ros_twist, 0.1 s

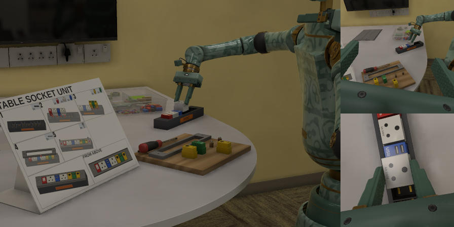R 555 -437 85, 28 44 -85, 84 -54 1, 38. L 221 306 445, 53 -85 -7, -82 -48 -30, 110. Base. Camera 608 1715 545, 0 -97 -23, -100 0 0

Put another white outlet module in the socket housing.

right_twist: {linear: {x: -0.003, y: 0.000, z: -0.024}, angular: {x: 0.00, y: 0.00, z: 0.00}}
right_gripper: {position: 0.028}
left_twist: {linear: {x: 0.000, y: 0.000, z: 0.000}, angular: {x: 0.00, y: 0.00, z: 0.00}}
left_gripper: {position: 0.110}
cmd_vel: {linear: {x: 0.000, y: 0.000}, angular: {z: 0.00}}
